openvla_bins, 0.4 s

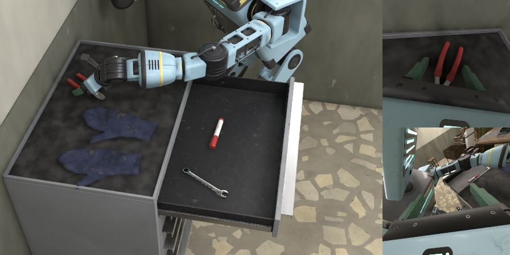R -175 -556 1944, 80 58 -17, -59 69 -42, 110. L -361 -145 1914, -61 16 78, 56 -60 56, 82. Camera 1382, -1 -70 -71

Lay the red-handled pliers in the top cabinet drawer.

128 128 128 128 128 128 255 128 128 128 128 128 128 60
